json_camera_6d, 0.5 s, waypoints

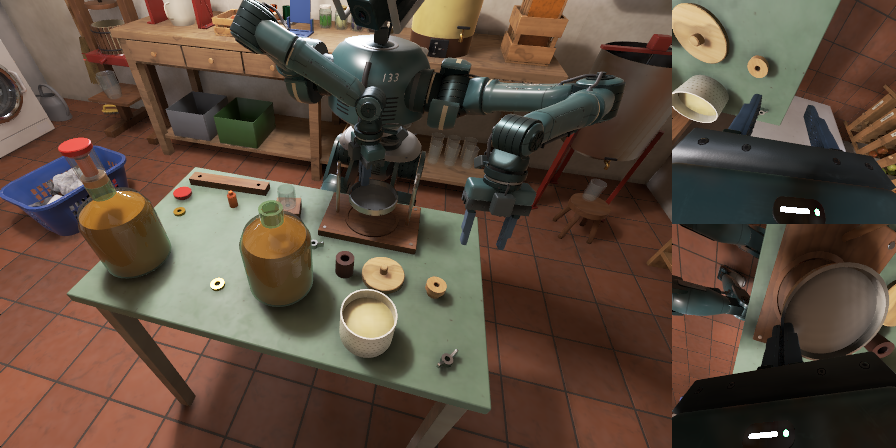R 75 -119 886, -2 72 69, 34 65 -67, 4. L 292 32 657, -5 86 50, 99 13 -11, 60. Base. Camera 1400, 2 -72 -69
{"right": {"position": [0.075, -0.119, 0.886], "rotation": [0.939, -0.225, 0.259, 0.343, 0.655, -0.674], "gripper": 0.004}, "left": {"position": [0.292, 0.032, 0.657], "rotation": [0.162, -0.486, 0.859, 0.985, 0.128, -0.113], "gripper": 0.060}, "base": [0.000, 0.000, 0.000]}

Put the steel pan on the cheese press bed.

{"right": {"position": [0.075, -0.084, 0.923], "rotation": [0.940, -0.225, 0.255, 0.340, 0.655, -0.675], "gripper": 0.000}, "left": {"position": [0.292, 0.032, 0.657], "rotation": [0.162, -0.486, 0.859, 0.985, 0.128, -0.113], "gripper": 0.060}, "base": [0.000, 0.000, 0.000]}
